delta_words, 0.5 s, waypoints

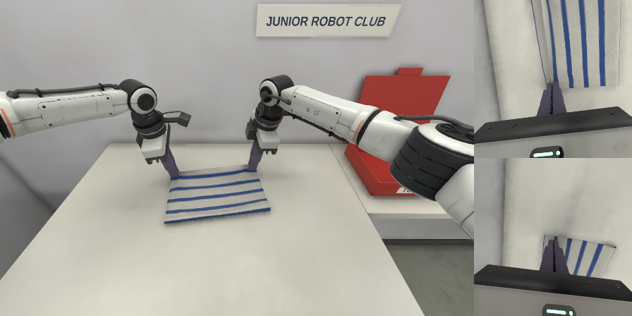R 49 435 481, -15 98 13, 14 15 -98, 2. L -191 434 448, 7 99 15, 15 14 -98, 2. Base. Head 0 40. Camera 1248, 0 64 76, 100 0 0

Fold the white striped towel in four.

R left 2 down 10 away 11 tipaway 1 close 2 L left 1 down 9 away 12 tipaway 0 open 2 B500500500 E500500
